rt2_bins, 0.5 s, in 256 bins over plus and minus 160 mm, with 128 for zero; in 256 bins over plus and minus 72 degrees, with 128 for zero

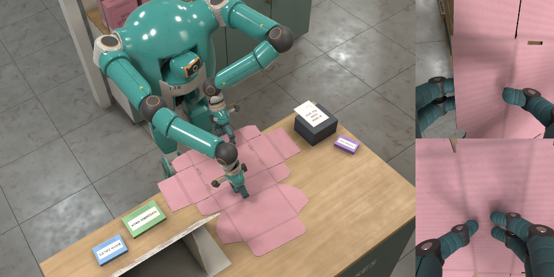R 625 -21 22, 5 17 -98, -100 -1 -5, 15, tips 0 -17 146, 12 15 146, -12 15 147. L 392 53 -1, 46 0 -89, 89 0 46, 40, tips 0 29 130, 12 -28 131, -12 -28 131. Base. Camera 1451 -442 1459, -59 23 -77, 45 89 -8

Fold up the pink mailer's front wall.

0 128 128 128 128 128 128 220 128 128 128 128 129 129 128 128 128 146 128 165 128 145 128 175 128 128 128 128 128 128 128 128 128 128 128 128
